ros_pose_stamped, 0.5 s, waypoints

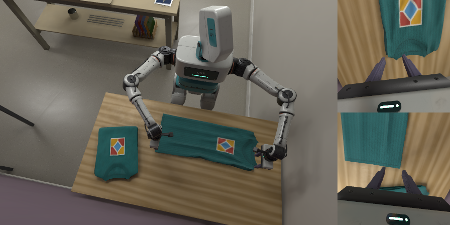R 557 -191 123, 0 0 -100, 100 1 0, 60. L 553 430 122, 1 0 -100, -100 -1 -1, 61. Base. Camera 858 -58 1384, -38 -7 -92, -19 98 0
right_pose: {position: {x: 0.5569, y: -0.1914, z: 0.1228}, orientation: {x: 0.705, y: 0.709, z: 0.001, w: 0.001}}
right_gripper: {position: 0.0599}
left_pose: {position: {x: 0.5526, y: 0.4298, z: 0.1224}, orientation: {x: -0.711, y: 0.703, z: -0.004, w: 0.001}}
left_gripper: {position: 0.0605}
base: {forward: 0.0000, left: 0.0000, turn_left: 0.000}

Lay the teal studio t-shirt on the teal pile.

right_pose: {position: {x: 0.4983, y: -0.1915, z: 0.1714}, orientation: {x: 0.705, y: 0.709, z: -0.001, w: -0.001}}
left_pose: {position: {x: 0.4938, y: 0.4295, z: 0.1707}, orientation: {x: -0.711, y: 0.703, z: -0.003, w: 0.000}}
base: {forward: 0.0000, left: -0.0001, turn_left: 0.000}
